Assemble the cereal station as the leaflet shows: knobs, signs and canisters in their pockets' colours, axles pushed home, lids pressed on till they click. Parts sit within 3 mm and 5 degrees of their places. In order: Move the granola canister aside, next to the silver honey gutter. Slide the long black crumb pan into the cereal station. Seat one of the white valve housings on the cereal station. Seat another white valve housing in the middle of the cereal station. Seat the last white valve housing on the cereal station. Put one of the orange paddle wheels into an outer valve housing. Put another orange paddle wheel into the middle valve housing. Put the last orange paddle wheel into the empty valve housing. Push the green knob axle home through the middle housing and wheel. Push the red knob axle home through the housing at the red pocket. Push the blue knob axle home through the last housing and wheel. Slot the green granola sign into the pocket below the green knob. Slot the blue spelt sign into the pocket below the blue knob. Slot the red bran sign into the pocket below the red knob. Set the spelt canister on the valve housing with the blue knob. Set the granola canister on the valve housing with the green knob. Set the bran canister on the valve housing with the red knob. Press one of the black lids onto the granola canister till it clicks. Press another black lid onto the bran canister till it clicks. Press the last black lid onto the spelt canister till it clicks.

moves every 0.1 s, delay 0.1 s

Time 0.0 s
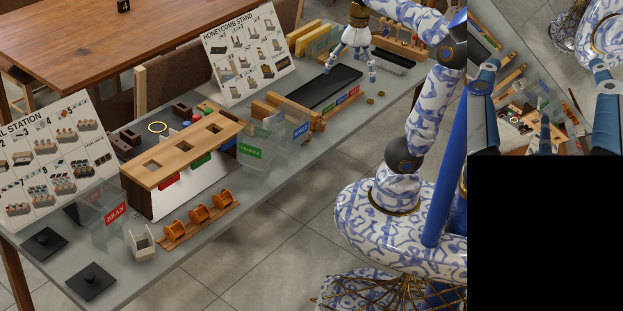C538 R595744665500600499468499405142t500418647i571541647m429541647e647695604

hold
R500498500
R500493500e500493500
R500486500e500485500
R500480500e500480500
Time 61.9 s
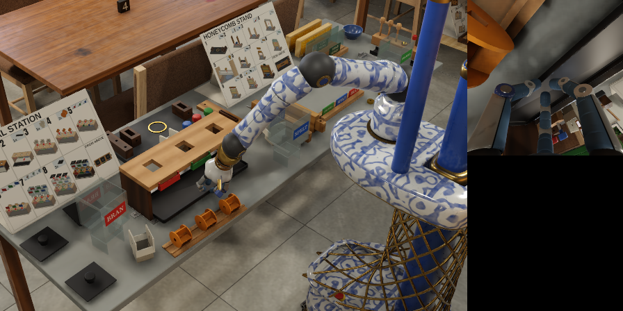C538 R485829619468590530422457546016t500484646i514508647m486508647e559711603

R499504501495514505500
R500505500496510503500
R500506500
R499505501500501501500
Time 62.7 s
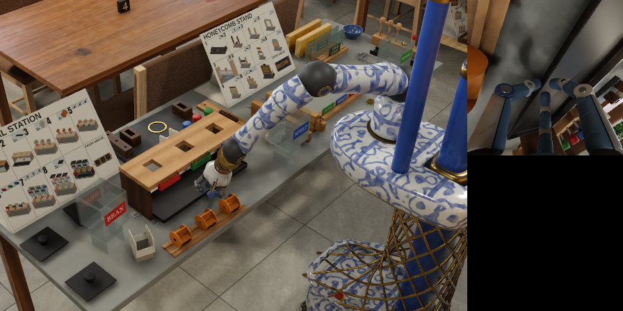C538 R483832620466588532436453561017t500483647i514508647m486508647e559715598

R497500504502500502500t500501500
R497499504
R497499504
R496500504501500501500
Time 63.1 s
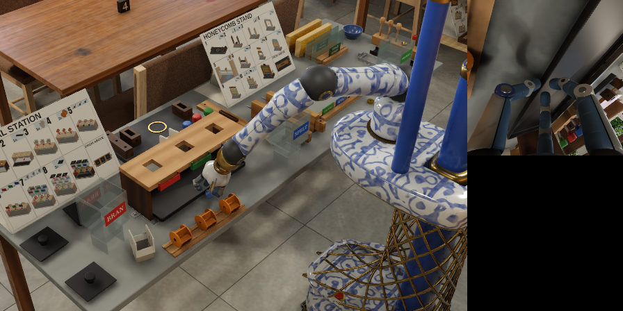C538 R482832622464587534437450560017t500484647i514508647m486508647e559716598

R496500503
R496500503501500501500t500501500
R496500504502500502500
R497500504503500503500
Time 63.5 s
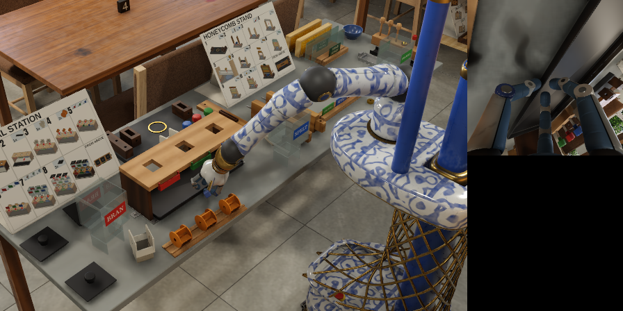C538 R480832624462586536438448559016t500484647i514508647m486508647e559718597

R498499503504500504500
R498499503505500505500
R498500502
R498500502
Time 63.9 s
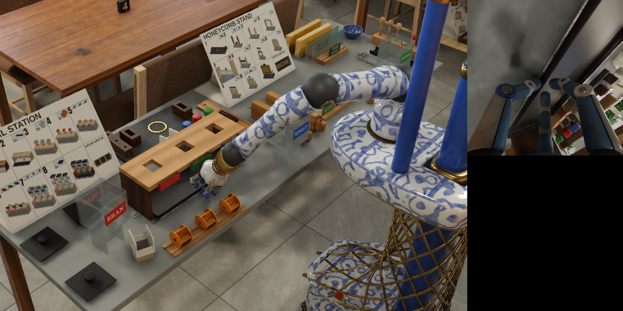C538 R479831625458581540441442556016t500484647i514508647m486508647e561721592

R498500503
R498499502
R498500502
R498500503
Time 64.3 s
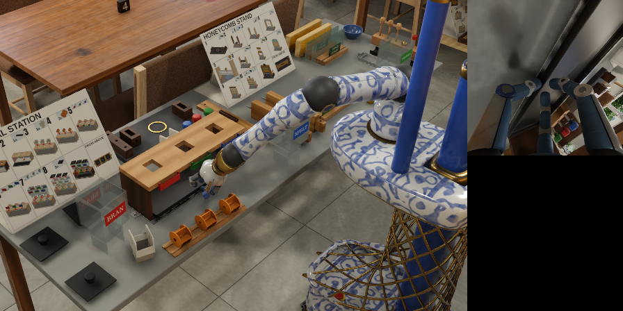C538 R478831626457581540442441556016t500484647i514508647m486508647e561722593

R498500503t500500499
R498499502
R498500502
R498500502
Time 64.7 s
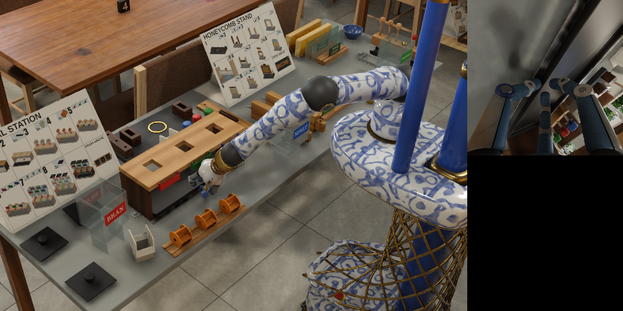C538 R477831627457581540442441556017t500483646i514508647m486508647e560722593

R498500502
R500500500
Rt500502500
hold
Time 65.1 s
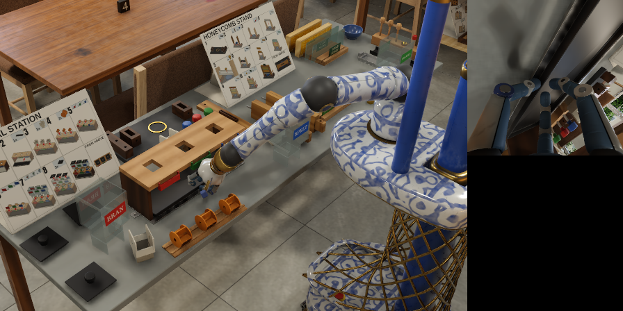C538 R477831627457581541442441556017t500483646i514508647m486508647e560722593

hold
hold
hold
R503496498
R506492495
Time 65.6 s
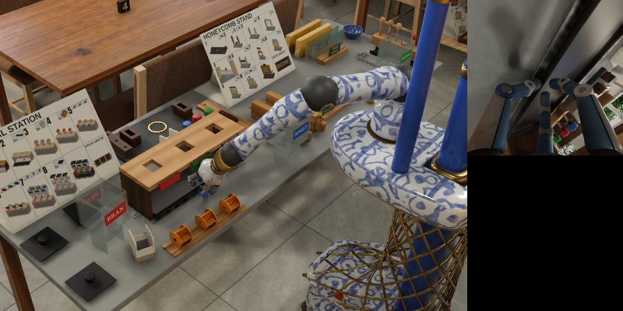C538 R477831626457581540442441556016t500484647i514508647m486508647e561721593

R509490491
R511489489
R513487487t500499500
R513484488499500499500
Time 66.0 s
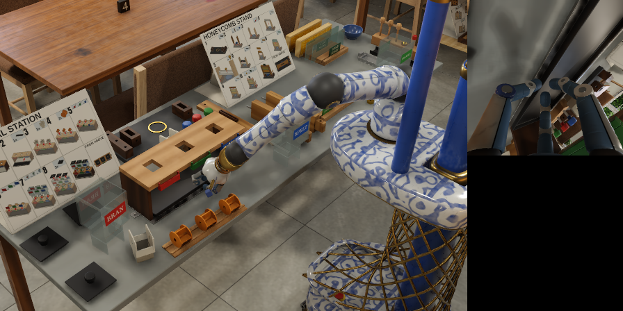C538 R482826622457581540442441556016t500485646i514508647m486508647e565716589

R511484489498500498500
R509486491497500497500
R505492495498500497500
hold
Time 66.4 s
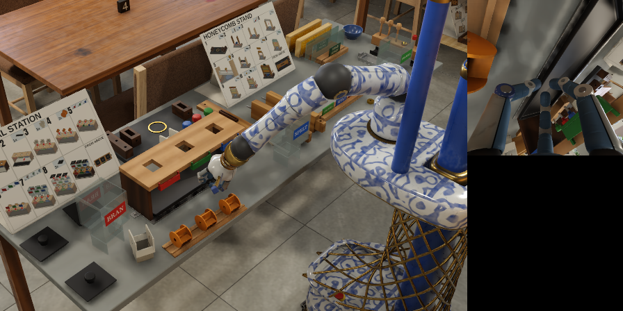C538 R486821618459583538440445557016t500484646i514508647m486508647e567709591

R500500500
hold
R502499499501498499500
R508494493507488494500
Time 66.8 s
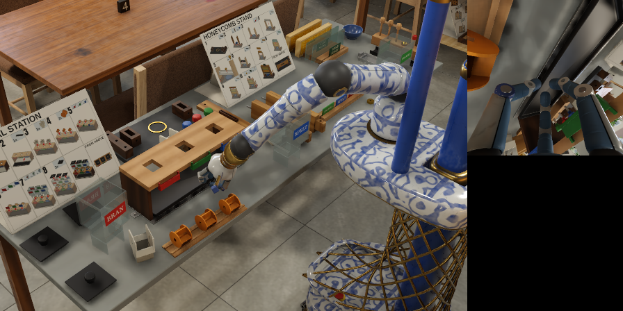C538 R486821618460584538438445556016t500484646i514508646m486508647e567709591

R514489486513477489500
R516487484517470487500
R515488486519469486500
R513489487519468486500
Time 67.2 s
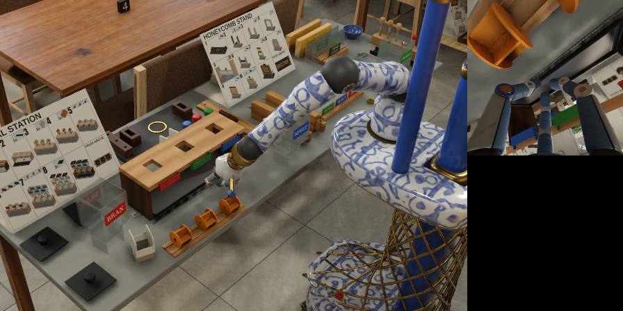C538 R492816612459582541415450514016t500484646i514508646m486508647e573704588

R513489488518469487500
R513489488516473488500
R512490489513479490500
R507494493507488494500
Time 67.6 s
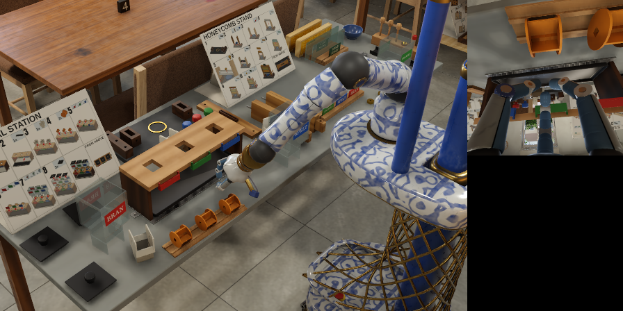C538 R498811607456579542411467469016t500484646i514508646m486508647e578699586

R503498498503496498500
hold
hold
R493503505495509504500
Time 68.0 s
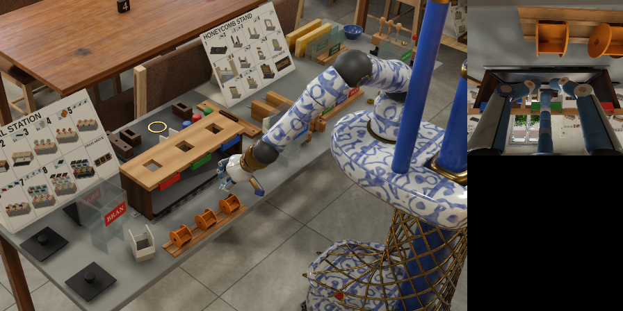C538 R498811607456579543412469465016t500484646i514508646m486508647e578699586

R487507511489518508500
R486510514485525511500
R487510513483530513500
R488510513482531514500
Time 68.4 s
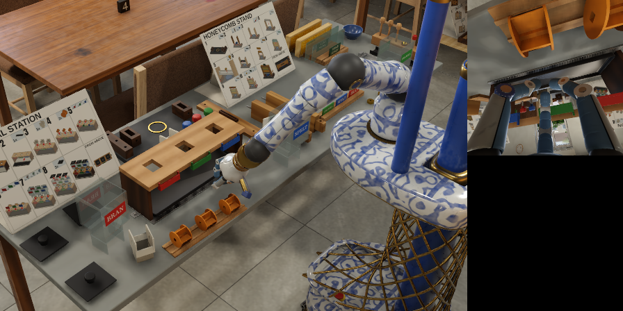C538 R493814612459581542412453503016t500484646i514508646m486508647e573703588

R487511513481531514500
R486512514482530513500
R485513516483529513500
R487513514491517510500
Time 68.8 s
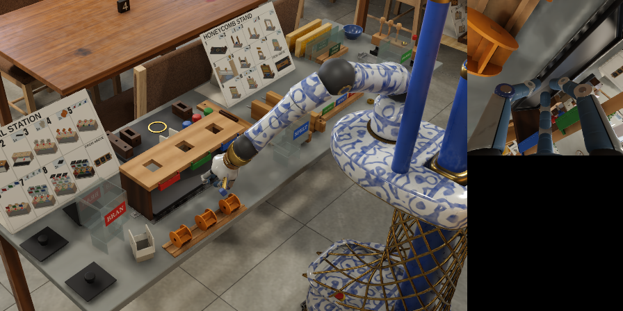C538 R487820617461584538435445553016t500484646i514508646m486508647e568708591

R489513511499506506500
R490515510502500503500
R489516512
R488514513501500501500
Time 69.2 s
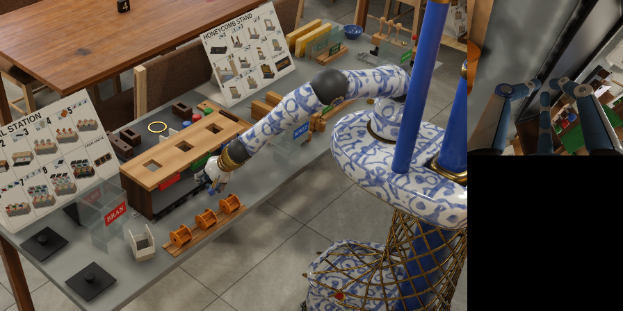C538 R482826622458582540441442557016t500484646i514508646m486508647e564716590

R489511510
R494508505
R499506501
R500503500
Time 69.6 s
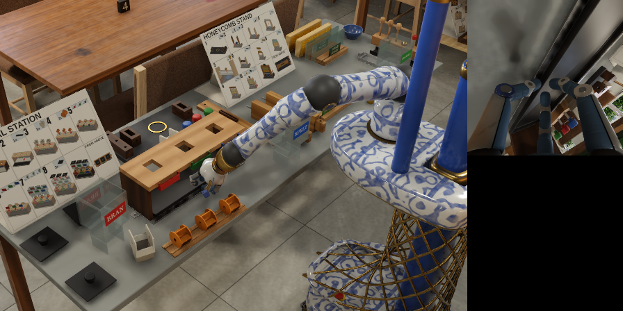C538 R479830625458581541442441556016t500484646i514508646m486508647e562721592

R500503501
R499502501
hold
hold
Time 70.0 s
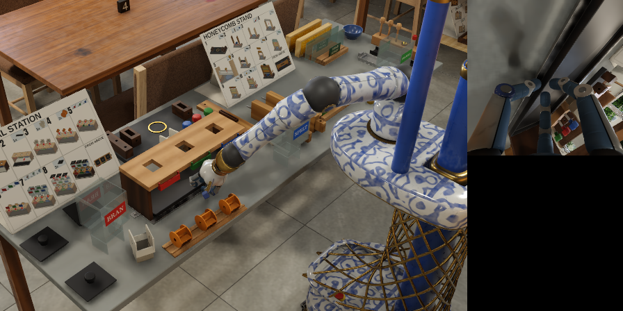C538 R478831625458581541442441556016t500484646i514508646m486508647e561722592

hold
R500500501
R499500502
R499500502
R498500502
R498499502
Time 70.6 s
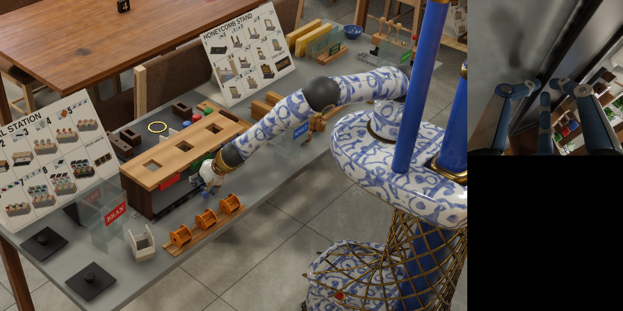C538 R478831626458581541442441556016t500484646i514508646m486508647e561722592

R498499502
R498499502
R498500502
R498500502
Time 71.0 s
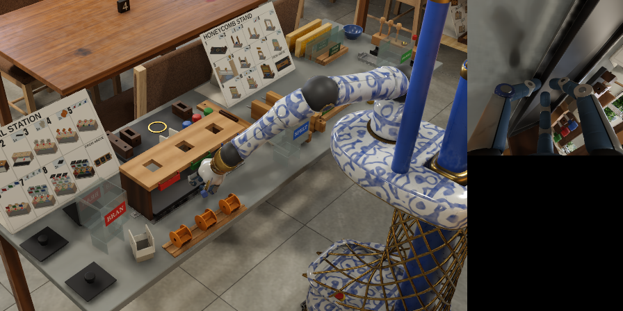C538 R477831627458581541442441556017t500484647i514508646m486508647e560722593

R498500502
R497500503t500501500
R500500500
hold
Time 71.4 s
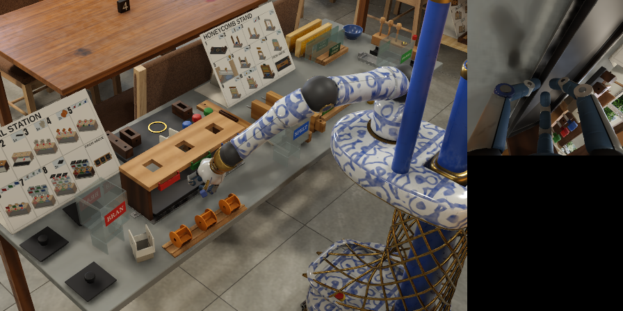C538 R477831627457581541442441556017t500483647i514508646m486508647e560722593

Rt500502500
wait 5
Rt500501499
R499500502
hold
Rt500502499
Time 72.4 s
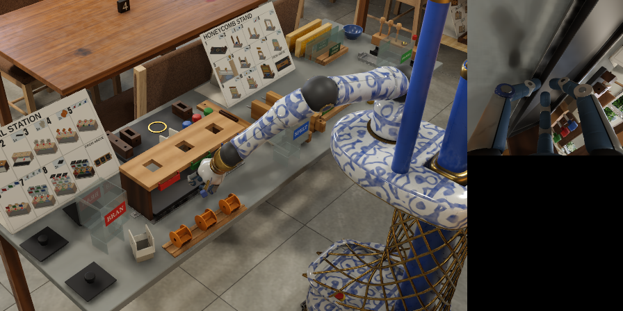C538 R477831627458581541442441556017t500484647i514508646m486508647e560722593

hold
R499500501
hold
R498500500
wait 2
R498499500
hold
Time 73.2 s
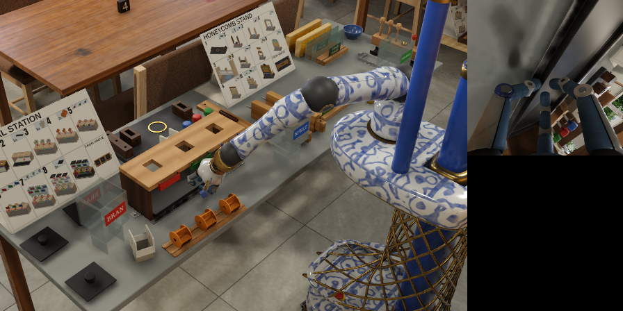C538 R477831627458581541442441556017t500484646i514508646m486508647e560722593

R498500500t500503499
R498500500
R497500500
Rt500503500
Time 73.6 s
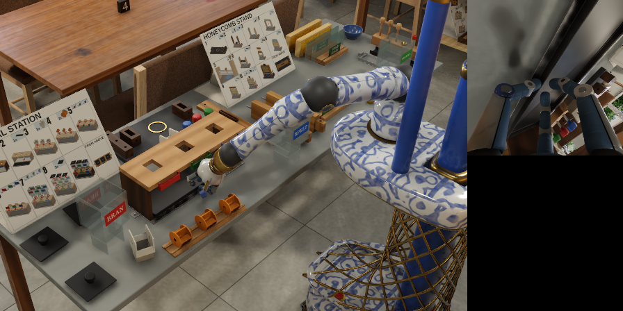C538 R476831626458581541442441556017t500484646i514508646m486508647e560723593

R498499500
hold
Rt500503499
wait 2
R502497500500499500500
R507493498t500503498
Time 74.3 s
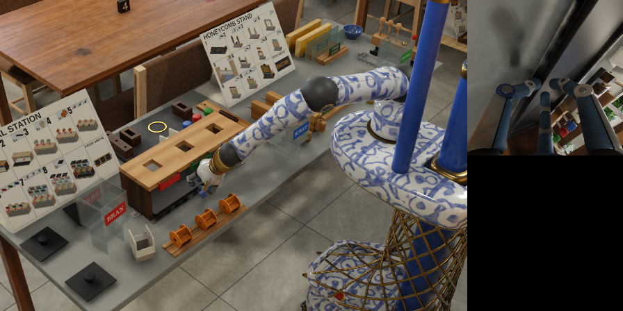C538 R476831626458581541442441556016t500484647i514508646m486508647e560722593

R511490494
R512489490t500500499
R512487488t500498501
R513485488499500499500
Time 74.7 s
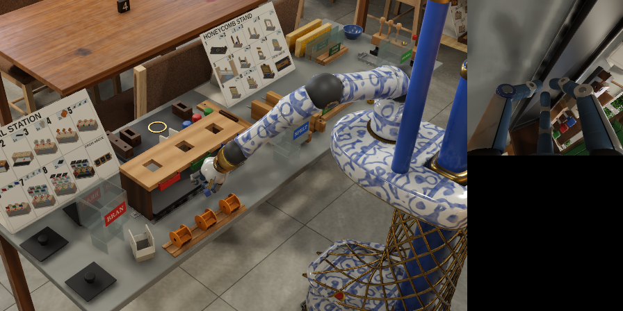C538 R481827623457581540441441556015t500486645i514508646m486508647e565717590

R512484489498500498500t500498501
R511485490498498496500
R512486488505488491500
R514486486513477488500
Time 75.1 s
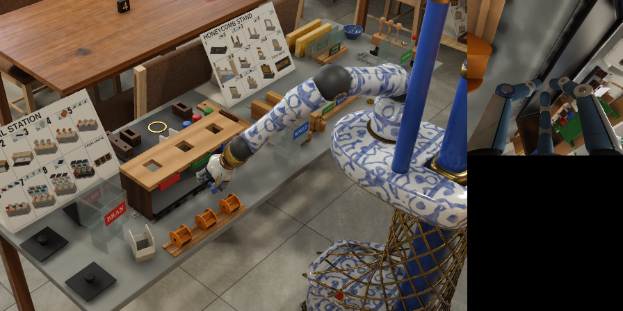C538 R486820618459583537437445554016t500484647i514508646m486508647e568708590

R514487486517471487500
R513489487518469486500
R513489487519469486500
R513489487519469487500
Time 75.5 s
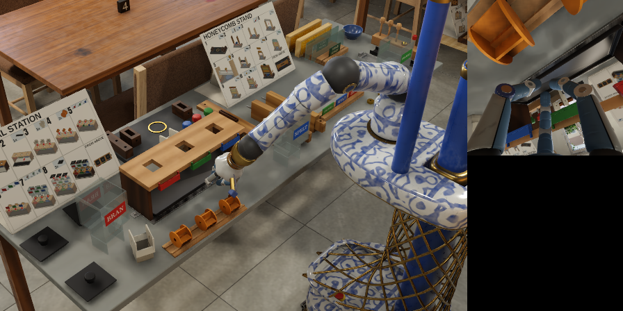C538 R492815612458581540413452508016t500484647i514508646m486508647e574703588

R513489487516473488500
R511490489513479490500
R507493493508488494500
R503498498503496498500
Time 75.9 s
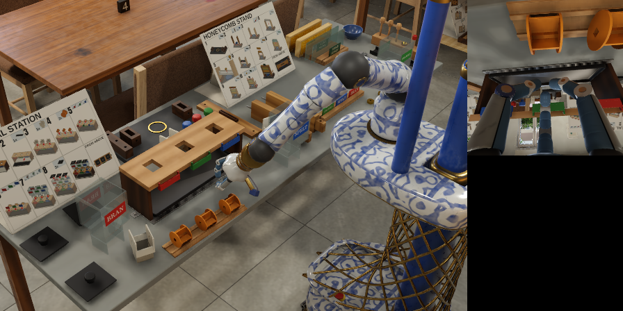C538 R497810607455579542412468466016t500484647i514508646m486508647e578699586

hold
hold
R497503504496505502500
R493506507493511505500
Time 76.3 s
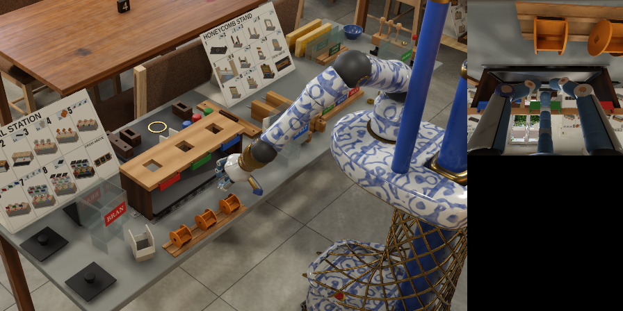C538 R497811607456579542412469465016t500484647i514508646m486508647e577699587

R492507508492514506500
R493506507492514506500
R494505507492514506500
R494505507491514507500
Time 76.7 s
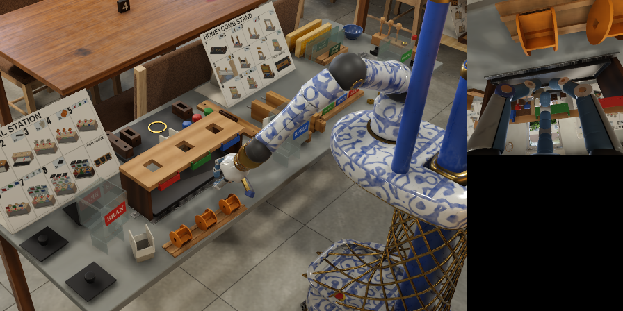C538 R494813610457580542410459487016t500484647i514508646m486508647e574702587

R494505506491515507500
R494504505492515506500
R494504506492514506500
R495505506491514506500
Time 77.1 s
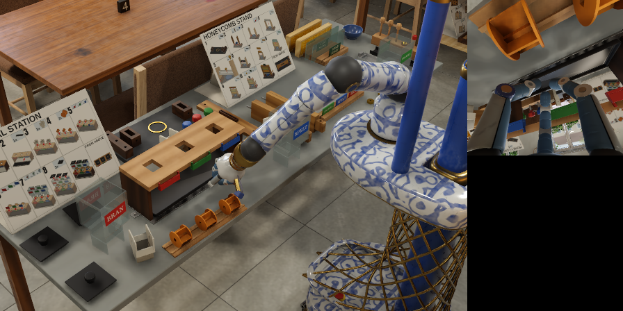C538 R491816613459581541414450512016t500484647i514508646m486508647e572705588

R495505506491514506500
R494505506491514507500
R494505506492514507500
R494505507492514506500
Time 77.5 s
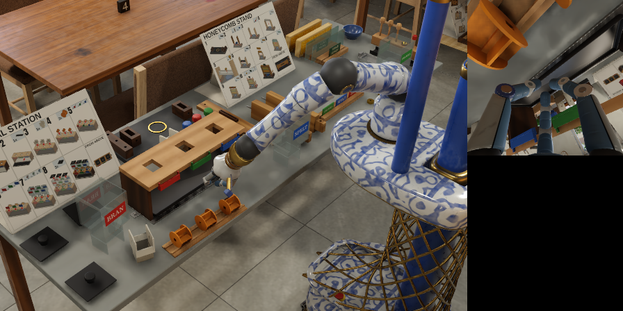C538 R489818615459583539424446536016t500484647i514508646m486508647e570707589

R492506508491515506500
R491508509492514506500
R491510508497508506500
R491512509501502505500
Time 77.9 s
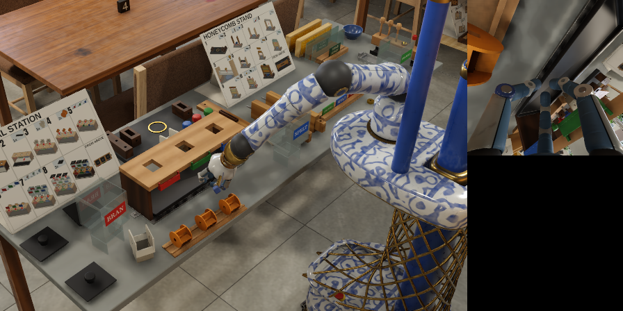C538 R485821619460584538438445557016t500484647i514508646m486508647e567711590

R490515510502500503500
R488516512502500502500
R488514513
R489510511
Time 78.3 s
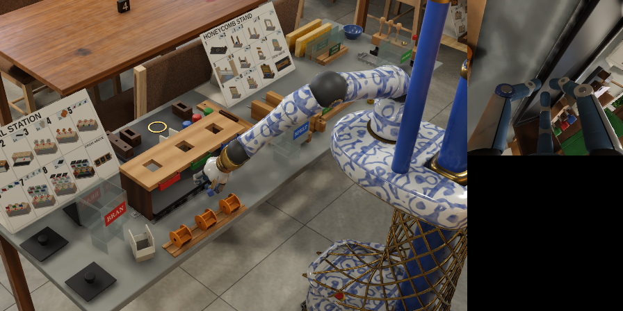C538 R480827623457581540441441556016t500484647i514508646m486508647e563719590

R494508506
R499506502
R501504500
R500503501
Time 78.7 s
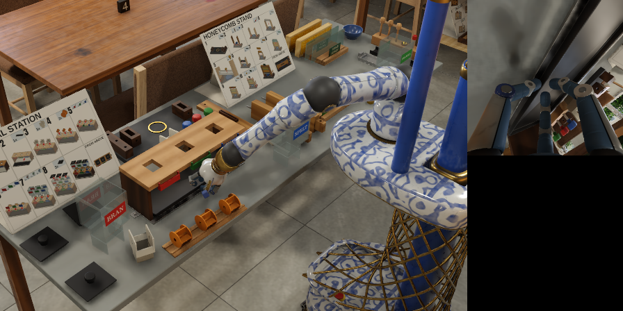C538 R478831625457581540441441556016t500484647i514508646m486508647e562722591

R499502501
hold
hold
hold
R499500501
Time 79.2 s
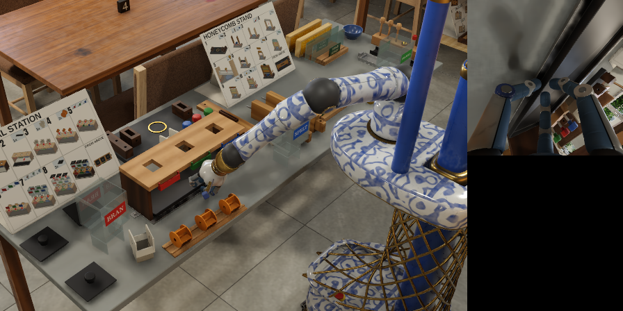C538 R478831625457581540441441555016t500484647i514508646m486508647e561722591

hold
R498500502
R498499502
R498499503
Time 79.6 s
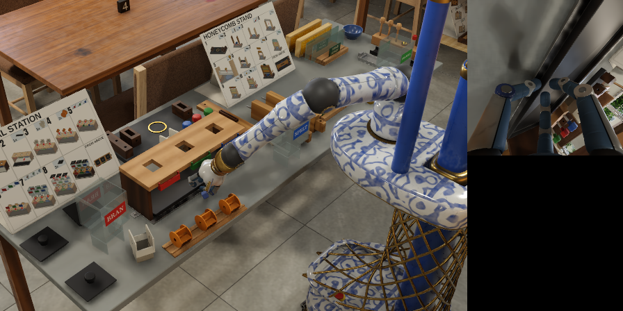C538 R477831626457581540441441555016t500484647i514508646m486508647e561723592

R498499502
R498500502
R498500503
R497500503
R500500500
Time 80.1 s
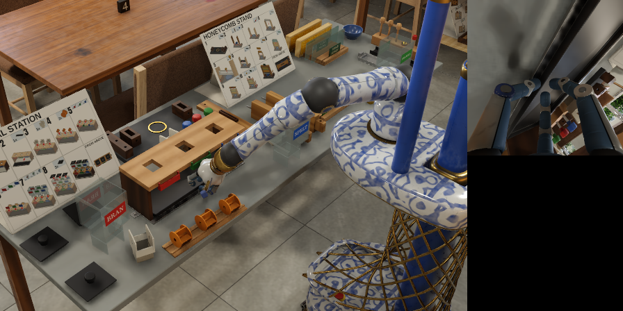C538 R477831627457581540441441555017t500483647i514508646m486508647e560723593

Rt500502500
hold
hold
Rt500502499
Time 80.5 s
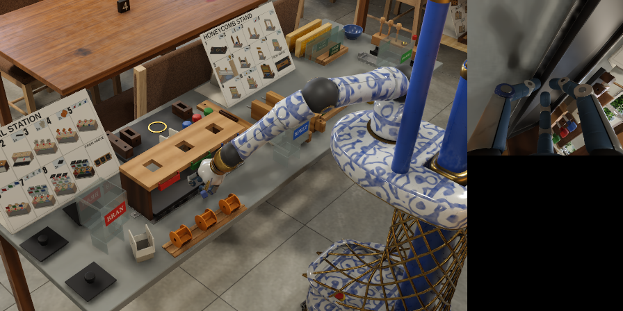C538 R477831626457581540441441555017t500483647i514508646m486508647e561723592

hold
Rt500502499
hold
R499500502
Rt500503499
R499500501
R498500501
hold
R497500500
hold
R497500499
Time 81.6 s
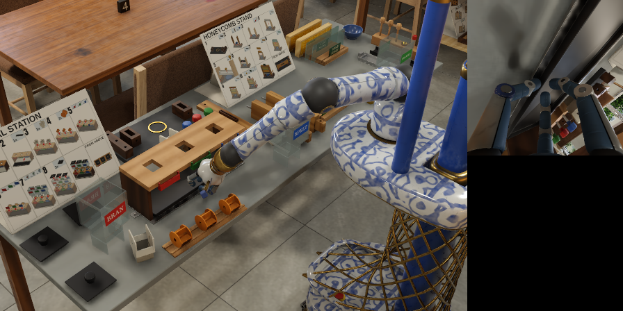C538 R476831626457581540441441555017t500483647i514508646m486508647e560723593

R497500500
R497500500
R497500500t500504499
R497500499
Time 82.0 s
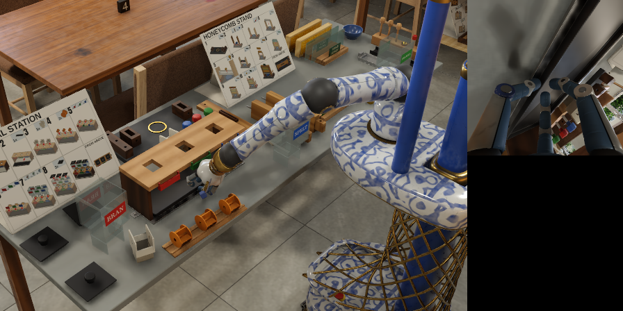C538 R476831626457581540441441555017t500483647i514508646m486508647e560723593

hold
Rt500504498
hold
hold
R503496500
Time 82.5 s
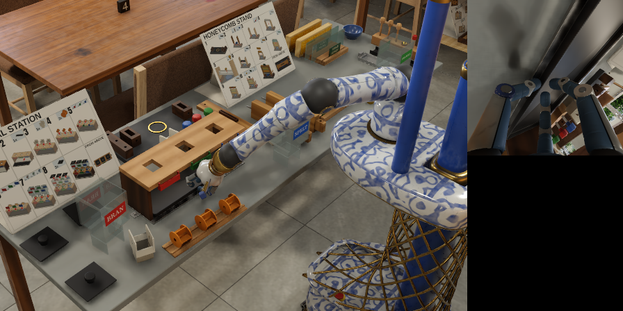C538 R476831625457581540441441555017t500484647i514508646m486508647e560723593

R508492499
R512490495
R513490491t500499500
R512487488499500499500t500498501
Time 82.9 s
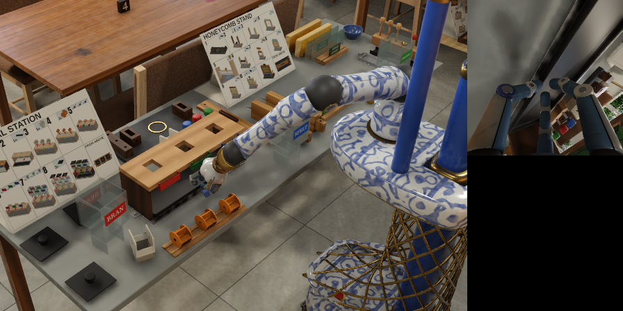C538 R480828624457581540441441555014t500487645i514508646m486508647e564719590

R512484488t500497501
R512484489498500497500t500498501
R511485490498499496500
R509488492501495495500
